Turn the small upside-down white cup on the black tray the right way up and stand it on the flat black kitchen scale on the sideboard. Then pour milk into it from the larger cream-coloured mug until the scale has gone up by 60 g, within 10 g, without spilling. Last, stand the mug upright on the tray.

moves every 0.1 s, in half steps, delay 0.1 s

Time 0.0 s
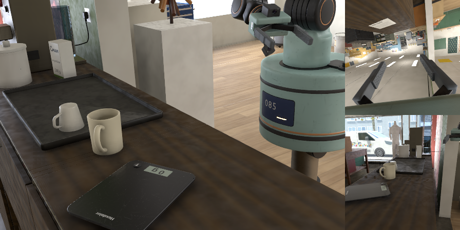C521 R565547466521521405598502522080e584450554

hold
R486506505501500507500
R460514513505498517500
R428526523510496532500
R401536532514494544500
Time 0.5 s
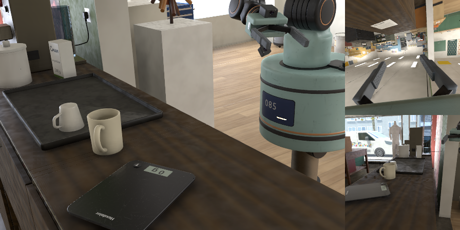C521 R562549467520524405597507522080e583451554

R382544538518492554500
R368548543520490563500
R358552547524488567500
R352554549527486570500
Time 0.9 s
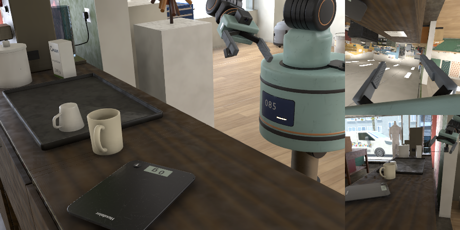C521 R543556474515539409590534529080e578452554

R352554549531486569500
R354552548535486571500
R355550550540486572500
R354550551544486574500
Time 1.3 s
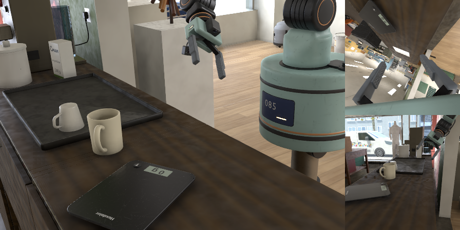C521 R519565482503559419568559545080e572455552

R352550552548486573500
R352548552552488574500
R352546552558490572500
R352544555564492569500e482528448
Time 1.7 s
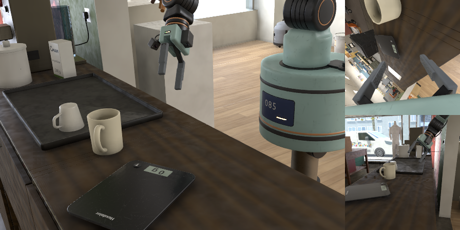C521 R494573491481575437537565567080e568458549

R353542557570494566500e481536433
R353540559574496562500e483548414
R360538558577500557500e493566384
R369534556574502551500e510592346
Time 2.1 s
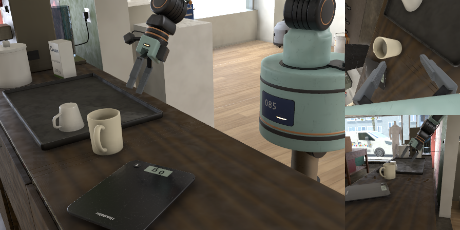C521 R470581501454583468514542590080e564464539

R386524548568502544500e527616326
R405516539561502536500e538632326
R434506526546504526500e535614367
R464500514e524574420
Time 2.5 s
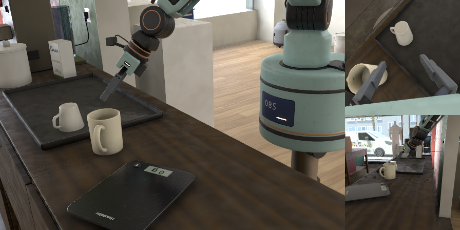C521 R450586510434575502508504600080e566485508

Re513534464
hold
hold
R501500499
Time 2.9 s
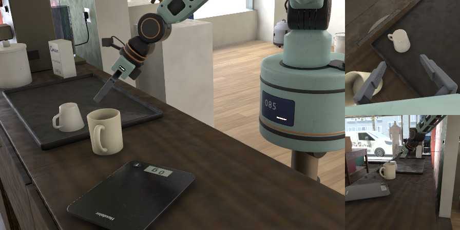C521 R448586511432573506510500600080e568489504

R496502498
R479508503
R456514505500502500500
R436524507500504500500
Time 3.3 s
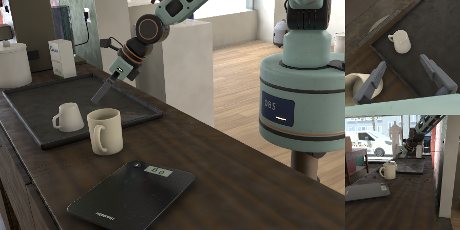C521 R446587511432573507510500600080e567490503

R422532510500506500500
R412544511
R408554512
R417554514
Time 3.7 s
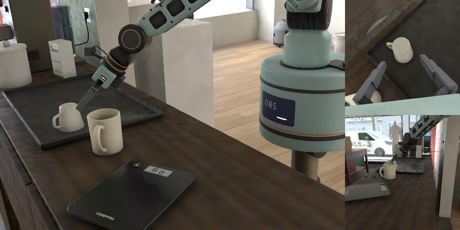C521 R434592512433573508512500599080e559501502

R434552512
R453542508
R467534500
R480520496
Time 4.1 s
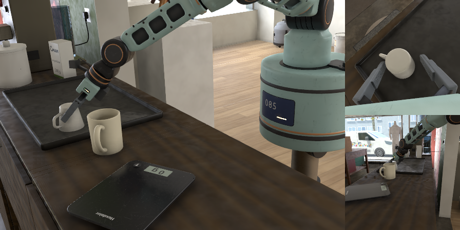C521 R423601515433573509513500599080e548513504

R493508498
hold
R501500499500500500460
R500500500500500500460
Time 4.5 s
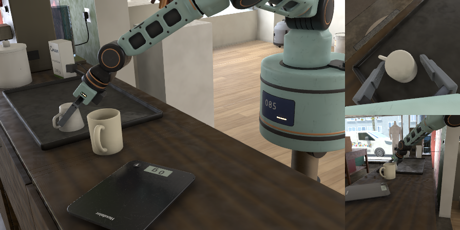C521 R421603514432573508512500599080e546516505

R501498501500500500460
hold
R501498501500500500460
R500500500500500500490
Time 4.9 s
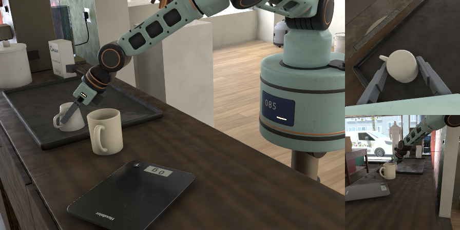C521 R421603514433573508512500599061e546515505

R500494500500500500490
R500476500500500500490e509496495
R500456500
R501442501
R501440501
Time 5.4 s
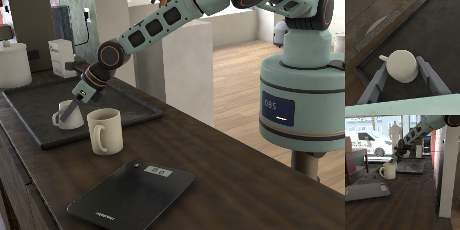C521 R421600514433573508512500599061e547515504

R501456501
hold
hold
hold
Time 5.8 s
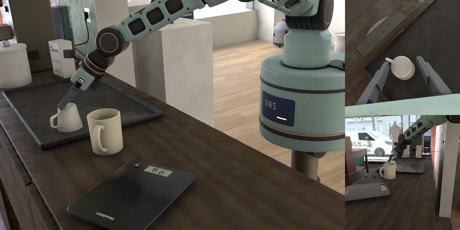C521 R421592514433573508512500599062e549511504

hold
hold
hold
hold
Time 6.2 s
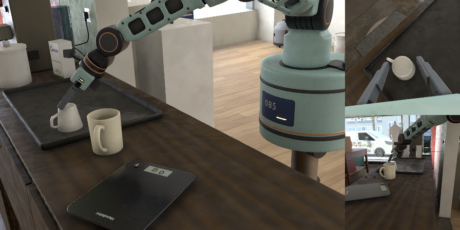C521 R421592514433573508512500599061e549511504

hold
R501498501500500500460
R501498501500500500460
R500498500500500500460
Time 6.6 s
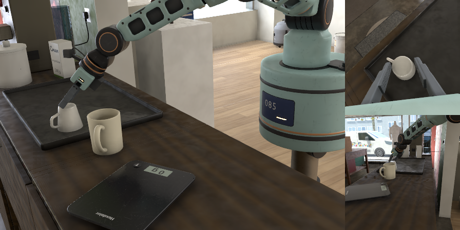C521 R421592514433573508512500599051e549511504

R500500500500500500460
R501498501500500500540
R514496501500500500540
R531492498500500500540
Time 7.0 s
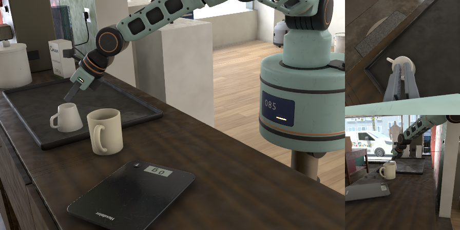C521 R421592514433573508512500599007e549511504

R554486496500500500540
R571482494500500500540
R581482493500500500540
R584480493500500500539
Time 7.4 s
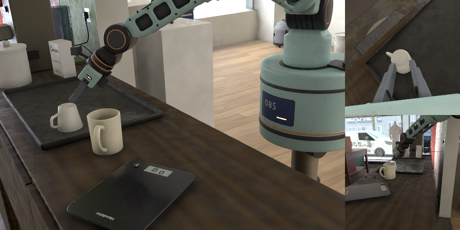C521 R428590514433573508512500599041e554506503

R580482492
R570484493
R547490495
R524494500500502500500
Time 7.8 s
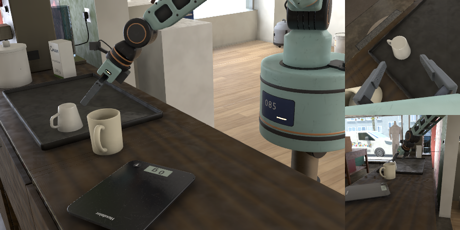C521 R441587512432573508512500599080e563496502

hold
hold
R501500501
hold
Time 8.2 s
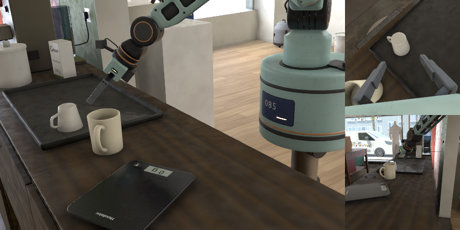C521 R444587512432573509513500599080e566495501

R497502500
R480506496500506500500
R462516494500510500500
R442526496500512500500
R428536499500512500500
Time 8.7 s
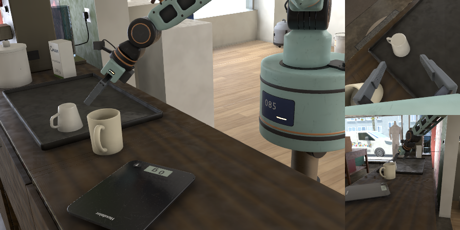C521 R441588512433573510515500599080e565499499

R420544508e441596492
R422550513e436586505
R433552513e441570513
R449548509e450554516
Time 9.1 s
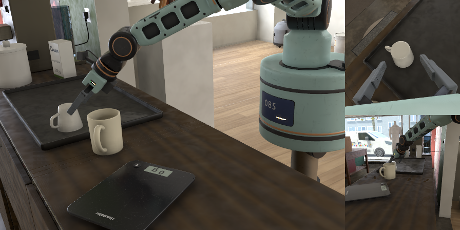C521 R427596512434573514521500598080e554518497

R463538510e460542515
R472530505e473530512
R481518504e483518508
R493504504e491506505
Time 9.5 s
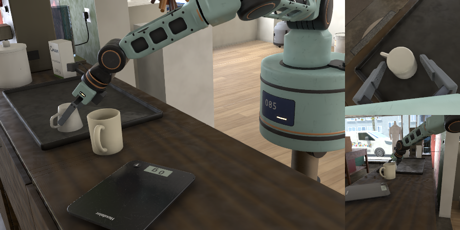C521 R421602513434573514521500598080e549523499

Re497500503
R500498500500500500460
R501500499500500500460
R501500499500500500460
